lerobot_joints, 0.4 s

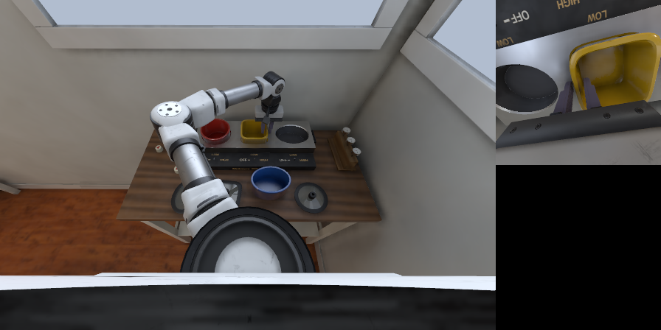R joints -36 91 96 90 89 84 126, 790 -84 898, 0 1 -100, 0 100 1, 21. Torso joints 678. Base. Head 0 57. Camera 240 0 1456, 54 0 -84, 0 -100 0
{"j1.pos": -36.0, "j2.pos": 90.8, "j3.pos": 96.2, "j4.pos": 90.1, "j5.pos": 89.4, "j6.pos": 84.2, "j7.pos": 125.9, "grip.pos": 19, "t1.pos": 677.6, "forward.pos": 0.0, "left.pos": 0.0, "turn_left.pos": 0.0, "pan.pos": 0.0, "tilt.pos": 57.1}

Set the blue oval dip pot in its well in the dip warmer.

{"j1.pos": -36.0, "j2.pos": 91.3, "j3.pos": 95.8, "j4.pos": 90.3, "j5.pos": 88.9, "j6.pos": 84.6, "j7.pos": 125.8, "grip.pos": 19, "t1.pos": 677.7, "forward.pos": 0.0, "left.pos": 0.0, "turn_left.pos": 0.0, "pan.pos": 0.0, "tilt.pos": 57.1}
